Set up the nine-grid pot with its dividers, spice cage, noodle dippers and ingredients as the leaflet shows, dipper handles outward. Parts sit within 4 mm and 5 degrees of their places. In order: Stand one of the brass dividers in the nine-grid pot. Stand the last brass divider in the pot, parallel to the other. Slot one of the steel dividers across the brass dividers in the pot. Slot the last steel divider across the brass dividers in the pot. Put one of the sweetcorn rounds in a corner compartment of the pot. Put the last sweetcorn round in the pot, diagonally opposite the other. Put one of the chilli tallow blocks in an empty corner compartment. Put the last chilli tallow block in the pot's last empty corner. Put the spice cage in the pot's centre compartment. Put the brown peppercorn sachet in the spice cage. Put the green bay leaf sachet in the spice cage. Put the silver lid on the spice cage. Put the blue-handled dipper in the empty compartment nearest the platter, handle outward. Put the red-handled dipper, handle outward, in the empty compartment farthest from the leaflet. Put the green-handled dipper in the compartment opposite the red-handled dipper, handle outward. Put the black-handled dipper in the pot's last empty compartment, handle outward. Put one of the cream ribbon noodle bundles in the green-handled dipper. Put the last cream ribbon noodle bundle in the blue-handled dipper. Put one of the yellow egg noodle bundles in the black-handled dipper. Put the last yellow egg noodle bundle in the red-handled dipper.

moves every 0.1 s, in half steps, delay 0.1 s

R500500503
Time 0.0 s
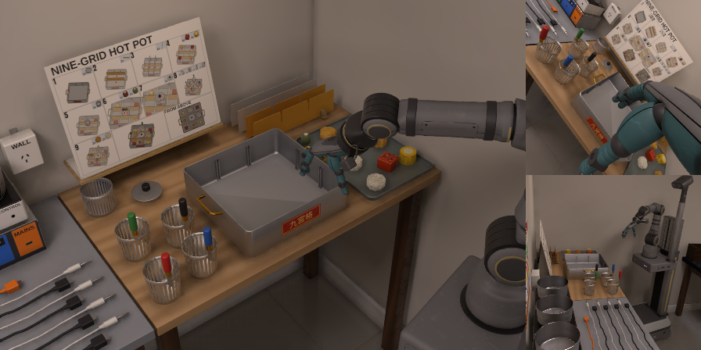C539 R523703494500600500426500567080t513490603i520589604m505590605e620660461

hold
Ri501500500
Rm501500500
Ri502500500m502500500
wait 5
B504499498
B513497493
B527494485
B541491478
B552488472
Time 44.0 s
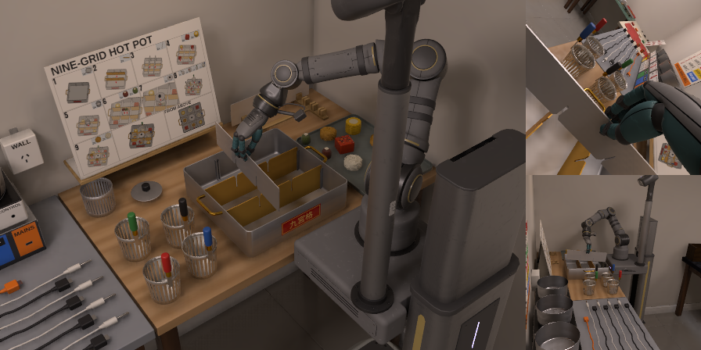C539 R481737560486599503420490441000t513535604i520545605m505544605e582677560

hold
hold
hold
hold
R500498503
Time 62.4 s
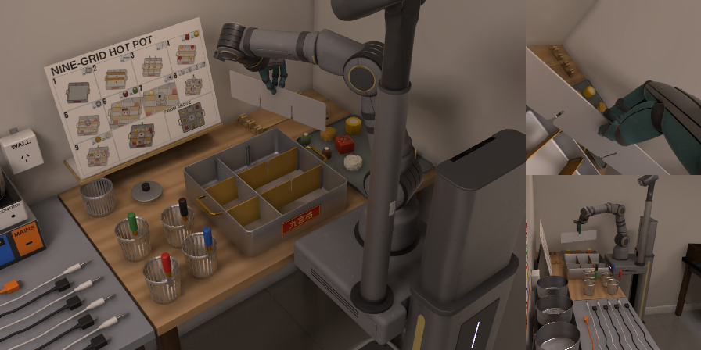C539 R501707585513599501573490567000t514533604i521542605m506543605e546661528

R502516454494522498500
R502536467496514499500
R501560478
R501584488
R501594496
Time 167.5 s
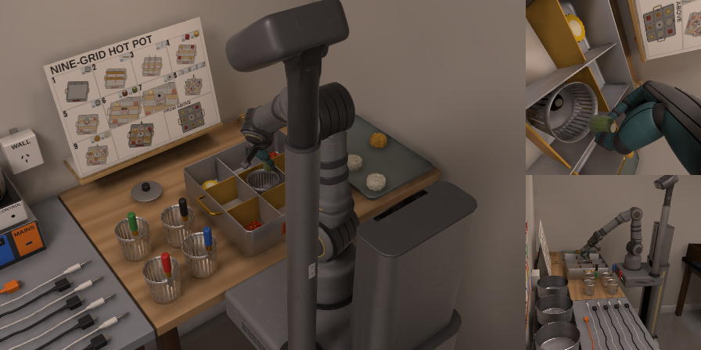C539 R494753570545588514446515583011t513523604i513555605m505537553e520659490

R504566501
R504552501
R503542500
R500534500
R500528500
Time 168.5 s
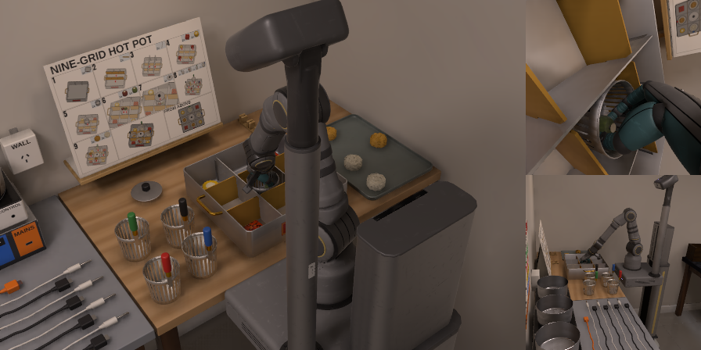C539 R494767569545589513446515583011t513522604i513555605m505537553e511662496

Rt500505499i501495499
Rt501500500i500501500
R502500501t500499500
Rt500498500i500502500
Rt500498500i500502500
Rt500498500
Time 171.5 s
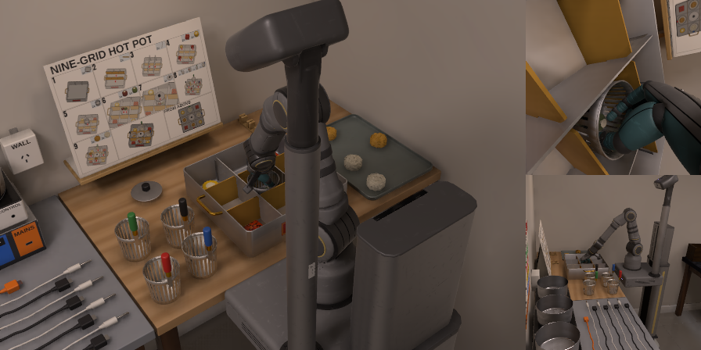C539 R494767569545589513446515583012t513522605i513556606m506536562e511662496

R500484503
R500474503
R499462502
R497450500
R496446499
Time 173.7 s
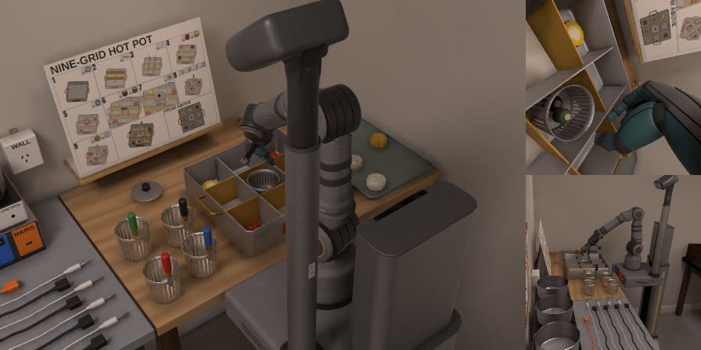C539 R493747569545589513446515583012t513522605i513557606m506536562e524659486

Rt500481501i502516501m498512529
Rt500476500i504525500m498533540
Rt500476498i506521499m498549533
Rt500484498i505516498m501539516
Rt500490498i504508498
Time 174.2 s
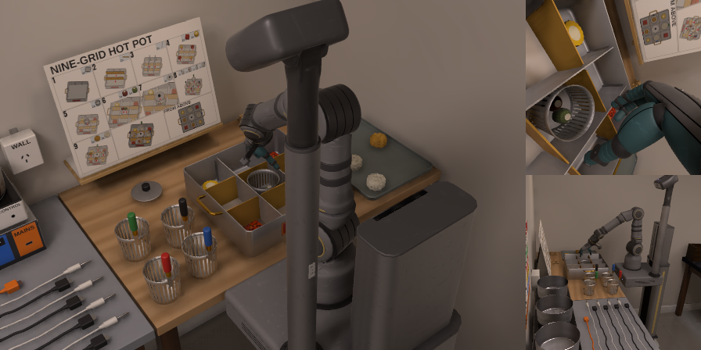C539 R493747569545589513446515583075t513494604i518585606m503578606e524659486

Rm502512500
hold
R499486502
R499462502m500502499
R499428502
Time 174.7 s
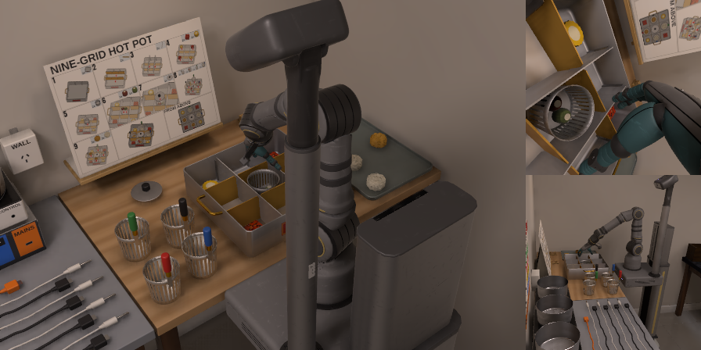C539 R493745569545588513446515583080t512489603i520589604m505590606e524659485

R502398501
R502374501
R502362501
R500356500
R500356500
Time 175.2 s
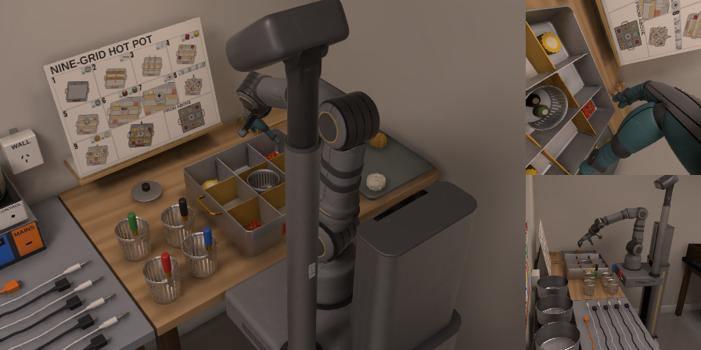C539 R493721569544589514445515583080t513489603i520589604m505590605e532659479

R497356500
R493356502
R474376505499508504500t500505501i500495501m500494500
R439412512499522512500t500511501i500489501m500488500
R406462515500536517500t500512501i500488501m500487500
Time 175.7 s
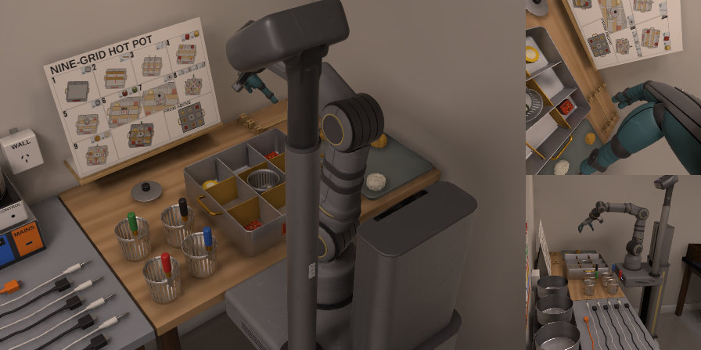C539 R490695570543590512448514584078t513494604i520584605m505585605e530659480

R384512518500544520500t500513500i500488500m500487500
R376544519500548520500t500512500i500489500m500488500
R376562519499548522500t500512500i500489500m500488500
R376568519500546523500t500502500i500497500m500495500
R377570518500546523500t500506500i500499500
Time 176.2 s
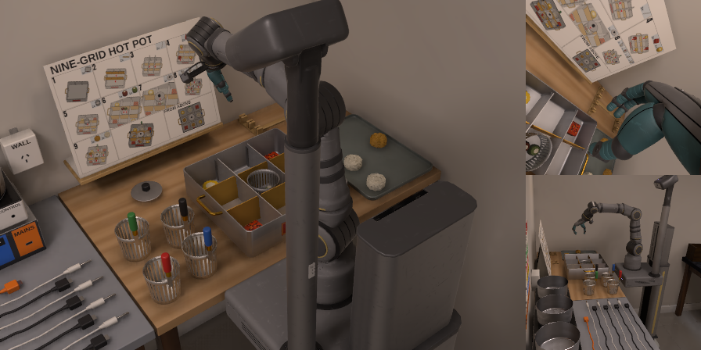C539 R466701573532595499476509597044t513511605i520567606m505567605e513660492

R377570518503546522500t500501500i500497500m500498500
R377568518506546522500t500504500i500495500m500495500
R377568518509546522500t500504500
R378568516510546520500i500499500m500499500
R378570516510546520500t500508499i500497499m500498499
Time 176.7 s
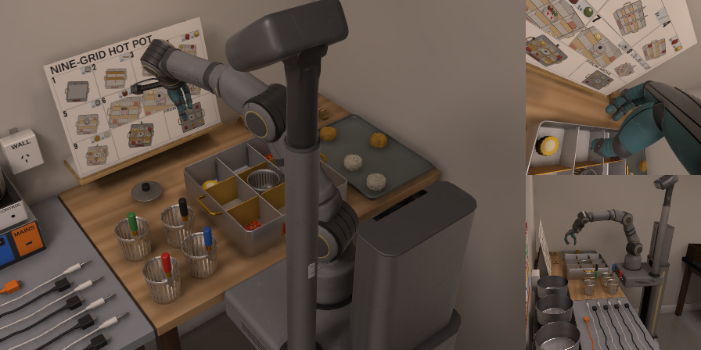C539 R441715576517598495507504600036t513515605i520564606m505563605e494669501

R376570515510546520500t500501500i500498500m501500500
R382576514512546521500i500499500
R390586513513546520500
R410602510510538517500
R435618506
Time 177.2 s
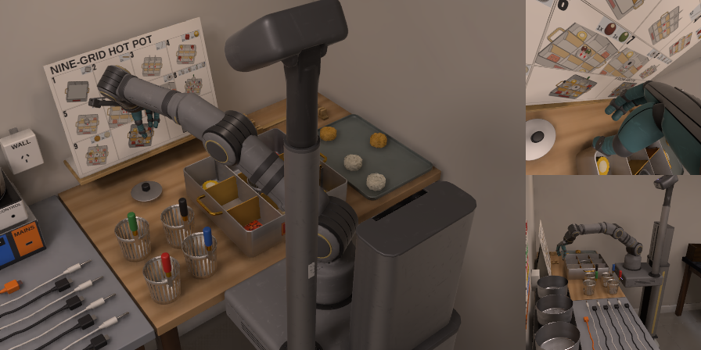C539 R417731579503600499537500593034t513516605i520562605m506563605e474693510

R461630506
R482634504
R493622502
R499600502502500501500
R500568500
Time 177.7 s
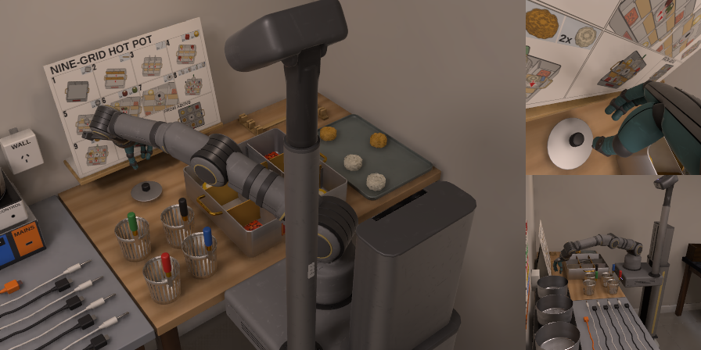C539 R412756579500600500541500591034t513516605i520562605m506563605e469703511

R502538501
hold
hold
hold
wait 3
R503498500
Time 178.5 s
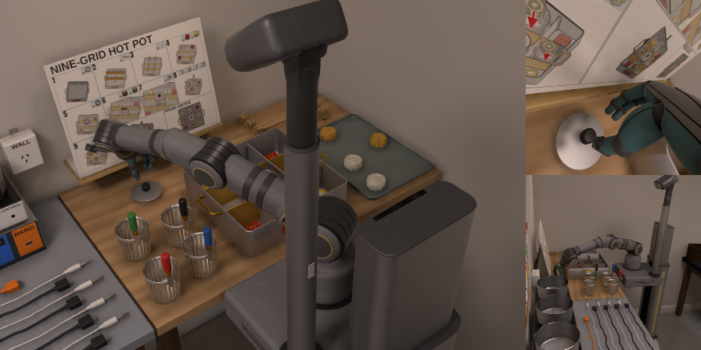C539 R412761579500600500541500591034t513516605i520562605m506563605e469704511

hold
hold
hold
R504516501
R507532500
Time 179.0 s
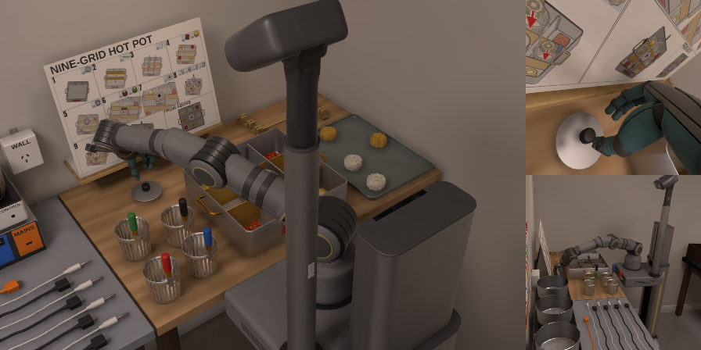C539 R412761579500600500541500591034t513516605i520562605m506563605e469703511

R507550500
R504556501t500503500i500497500m499498500
R503552500t500505500i500495500m499495500
R502540501i500494500
R502524501t500505500i500494500m500495500
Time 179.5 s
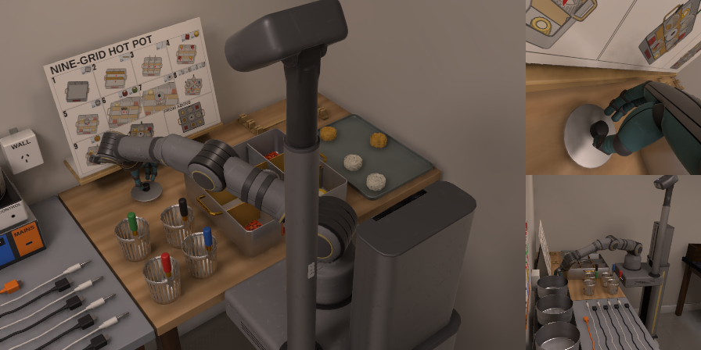C539 R413771579500600500541500591026t513520605i520558605m505559605e468706511

R502512501t500504500i500494500m500495500
Rt500504500i500494500
Rt500504500i500494500m500495500
Rt500499500i500499500m500495500
hold
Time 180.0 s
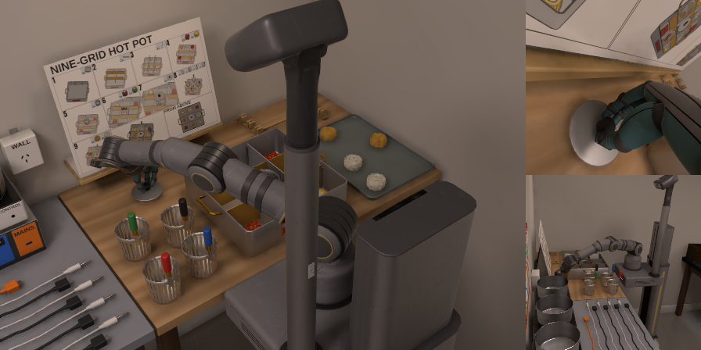C539 R413773579500600500541500591017t513523605i521552606m505553605e467707511

Rt500502499i499496499m501500500
Rt501510498i499494498m500499499
Rt501514496i499492498m500497498
Rt501514497m499496498
Rm500496498
Ri498492498
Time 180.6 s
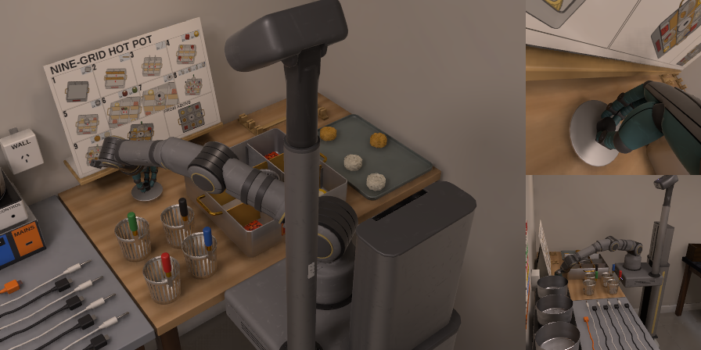C539 R413773579500600500541500591015t512524605i520551606m505552605e467707511

Rm500495498
Rt502513496
Ri499491497
Rt502514496
R502496501
R502474501i498491497
R502446501t502515496
R502410501t502515495m500495498
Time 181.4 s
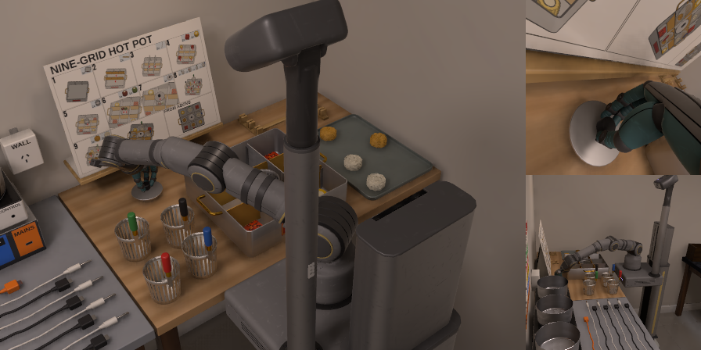C539 R413770579500600500541500591014t512525605i521551606m505552605e468705511

R502384501
R504364501
R511360498t503517494i497490496m500494497
R538374496t503517495
R570396490
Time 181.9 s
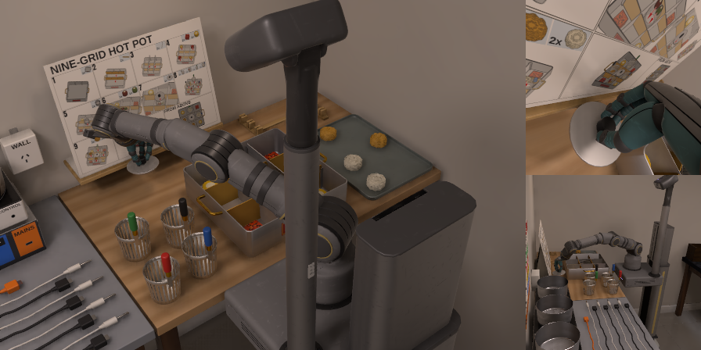C539 R414745579500600500541500591014t512525604i521551606m505552604e471696510

R605436486t503516495
R628472483
R640500480
R643514480
R646518479
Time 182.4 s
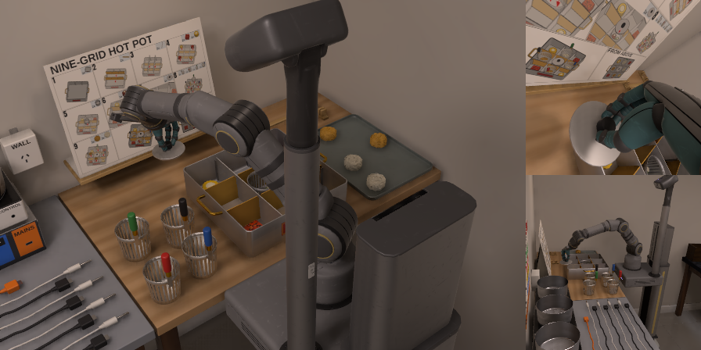C539 R437738576499600501541500591014t513525604i520551606m505552604e487673500

R646520479
R644520478
R643520480
R643520480
R642522481
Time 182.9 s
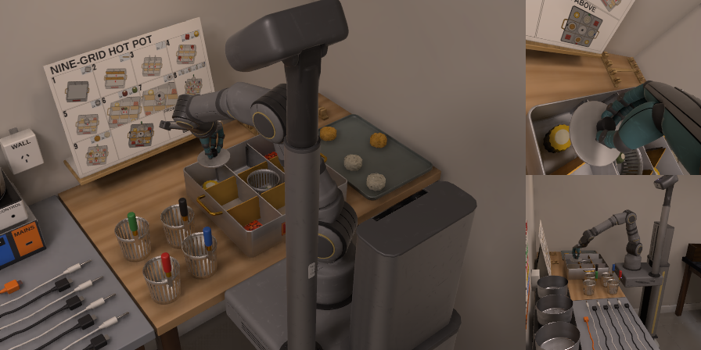C539 R466742572499600501541500591014t513525604i520551606m505552604e506662493

R634526481
R623534482
R598546486
R570556490
R539556494
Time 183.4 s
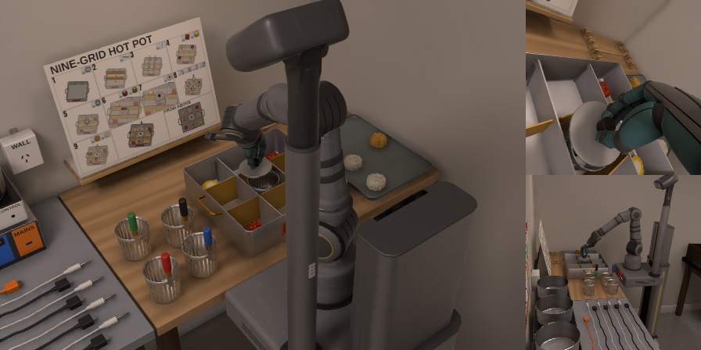C539 R489750568500600501541500591014t513525604i520551606m505552604e518659490

R518546499
R507530500
hold
hold
hold
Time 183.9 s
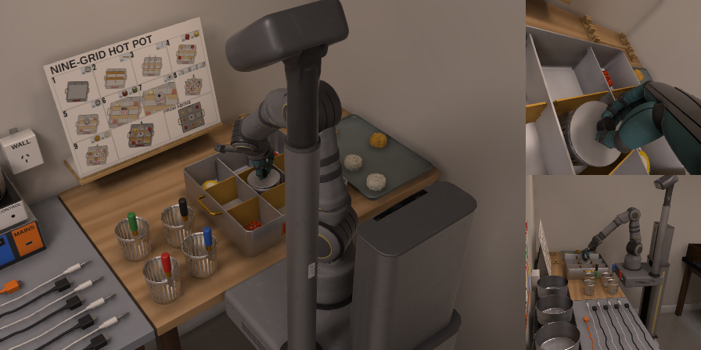C539 R491756568500600500541500591014t513525604i520551606m505551604e516660491

R502500501
hold
hold
hold
Rm499495499
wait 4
Rt501508498i499495499m500498499
R499502502t500499500i500501500m500501500
hold
Rt500498500i500501500m500502500
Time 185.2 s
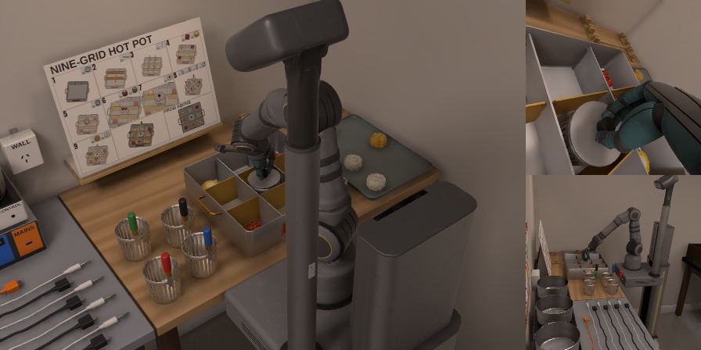C539 R491756568500600500541500591017t513523605i520553606m504553605e516660491

Rt500498500i500502500m500502500
Rt500497500i500503500m500503500
Rt500494500i500508499m500507500
Rt500496500
Ri500505500
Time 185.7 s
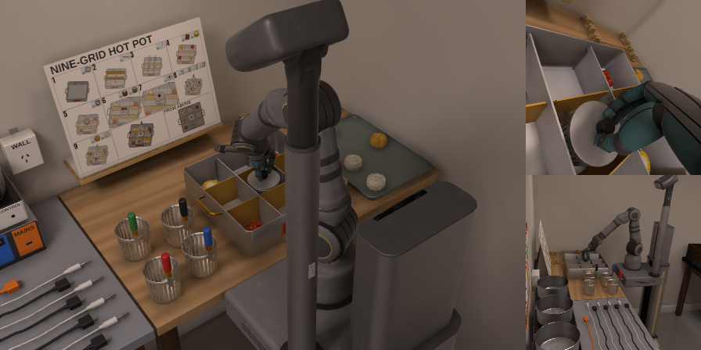C539 R491756568500600500541500591028t512518605i520559605m505559605e515660491

R502500501m501502500
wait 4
R499500502
hold
R499502502
hold
hold
hold
R500496500
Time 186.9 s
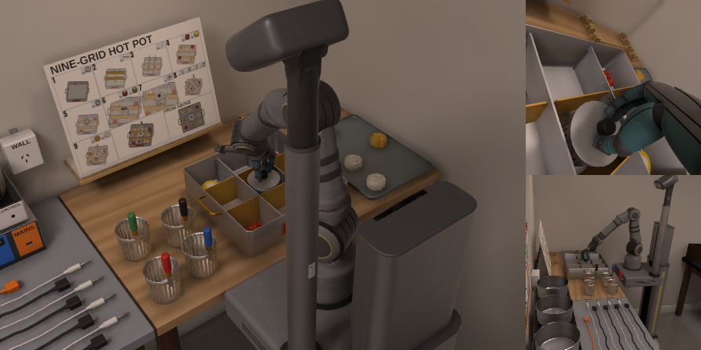C539 R491756568500600500541500591031t512518605i520561606m505561605e515660491

R498474496
R494450488t500498500i499501500m500502501
R481432458500508500500
R465430426500518500500m500502500
R451440396498526499500
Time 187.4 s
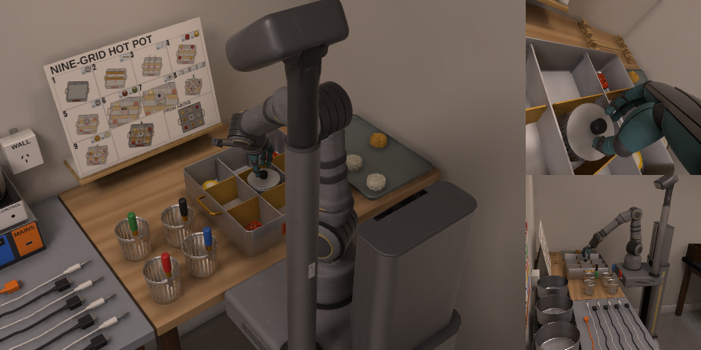C539 R489747563500600501544500590033t512516605i520562606m505563606e522659487

R443454380498530499500
R439464372497530500500
R438468369497530500500
R437470368497530500500
R437470368498530499500
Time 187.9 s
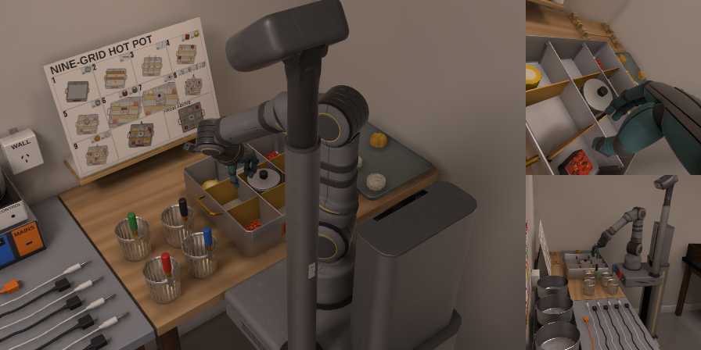C539 R477739538499600501561500579034t512516605i520562606m505563605e526659483

R437472368498530499500
R437472368498530499500
R438472369498530499500
R442472374498528499500
R450476393498524499500
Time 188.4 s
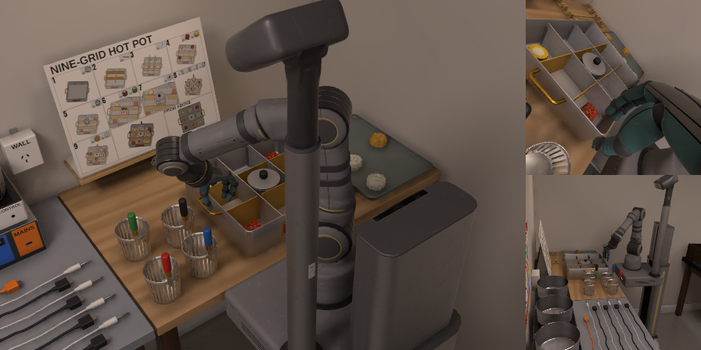C539 R464733512500600501576500565034t512516605i520562606m505563605e519659483

R462482417497520500500
R476490449
hold
hold
hold
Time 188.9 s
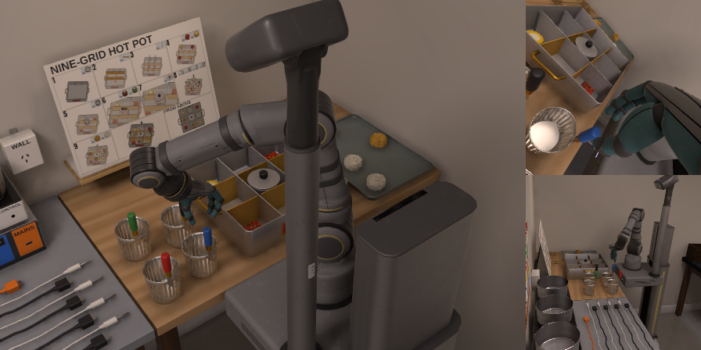C539 R459731501500600500581500558034t512516605i520562606m505563605e514660482

hold
R502500504
R501500506
hold
hold
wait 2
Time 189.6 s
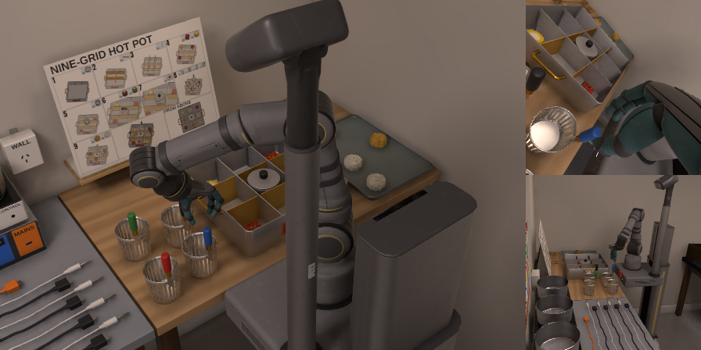C539 R459731501500600500581500558034t512516605i520562606m505563605e514660482

R500498503
hold
hold
R502498501501502498500
hold
hold
R502500504498500499500
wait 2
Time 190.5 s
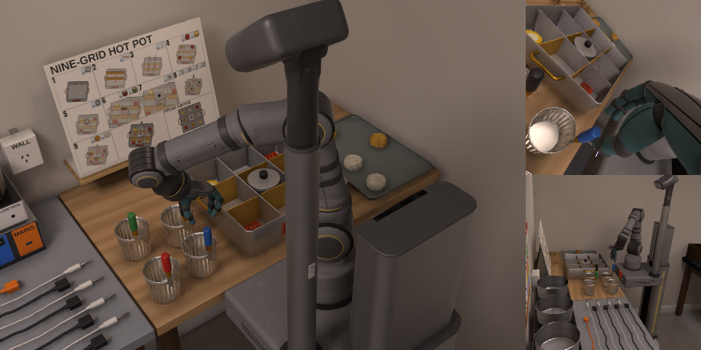C539 R459731501501600500582500558034t512516605i520562606m505563605e514660482

hold
hold
R499498502
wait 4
R502500501502500501500
R503500502
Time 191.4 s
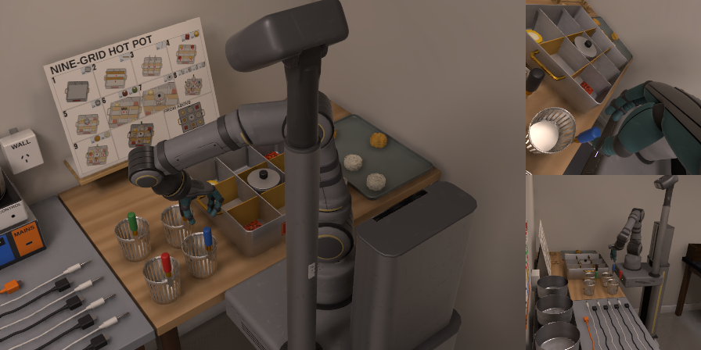C539 R459731501501600500582500558034t512516605i520562606m505563605e513660483

hold
hold
hold
R500500503499498502500
hold
hold
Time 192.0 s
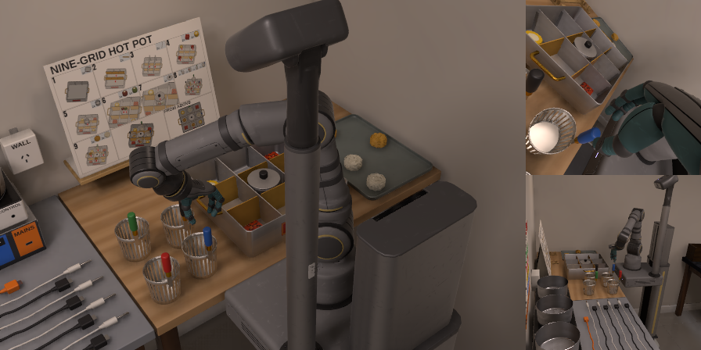C539 R459731502500600500581500558034t512516605i520562606m505563605e514660482

hold
R499498502
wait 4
R500500503498502499500
hold
hold
R502500501500500500500
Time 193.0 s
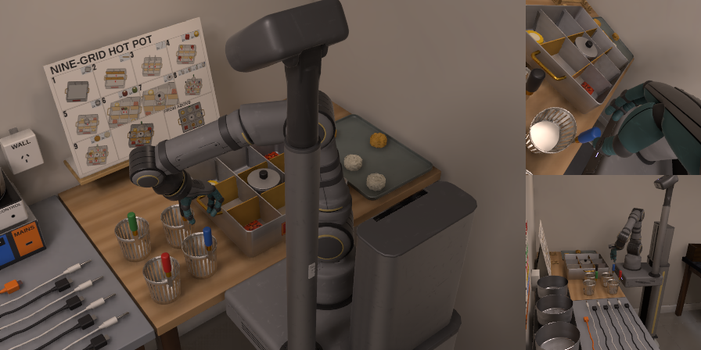C539 R459731502500600500582500558034t512516605i520562606m505563605e514660483

hold
hold
hold
R499500502
hold
hold
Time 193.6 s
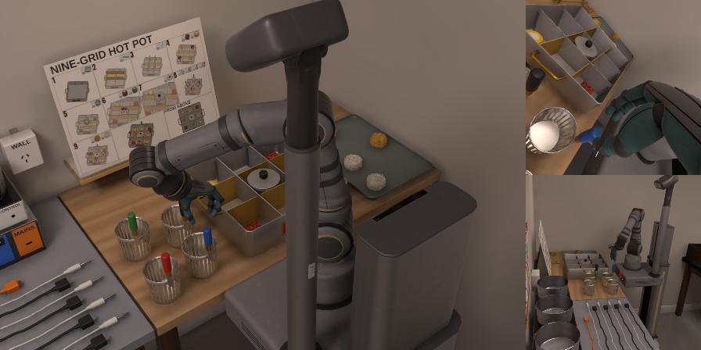C539 R459731501500600500582500558034t512516605i520562606m505563605e514660482

hold
R502498501
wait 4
R500500503
hold
hold
hold
R502498504
hold
hold
hold
